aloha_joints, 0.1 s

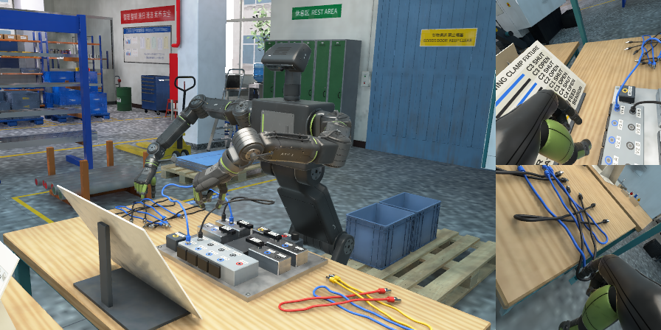R joints 53 96 -100 81 163 -32 -96, 301 -572 -4, 0 1 -100, 89 45 0, 51, tips 15 2 125, 15 92 126, 6 43 74, -10 41 66, -21 39 60. L joints 86 37 -74 52 113 -77 -32, 605 219 230, -23 -19 -95, -64 77 1, 15, tips 15 -26 124, 15 -68 126, 6 -43 74, -10 -40 66, -21 -39 60. Torso joints 452. Base. Camera 1358 1113 612, -69 -69 -23, -71 70 3
[1.493, 0.645, -1.289, 0.902, 1.973, -1.344, -0.564, 0.15, 0.015, -0.026, 0.124, 0.015, -0.068, 0.126, 0.006, -0.043, 0.074, -0.010, -0.040, 0.066, -0.021, -0.039, 0.060, 0.920, 1.682, -1.741, 1.416, 2.842, -0.564, -1.668, 0.53, 0.015, 0.002, 0.125, 0.015, 0.092, 0.126, 0.006, 0.043, 0.074, -0.010, 0.041, 0.066, -0.021, 0.039, 0.060, 0.452, 0.000, 0.000, 0.000]

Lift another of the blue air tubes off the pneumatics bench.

[1.493, 0.645, -1.289, 0.902, 1.973, -1.344, -0.563, 0.15, 0.015, -0.026, 0.125, 0.015, -0.068, 0.126, 0.006, -0.044, 0.074, -0.010, -0.040, 0.065, -0.021, -0.039, 0.060, 0.920, 1.684, -1.753, 1.405, 2.860, -0.574, -1.690, 0.52, 0.015, 0.002, 0.125, 0.015, 0.090, 0.126, 0.005, 0.044, 0.074, -0.010, 0.041, 0.066, -0.021, 0.039, 0.060, 0.452, 0.000, 0.000, 0.000]
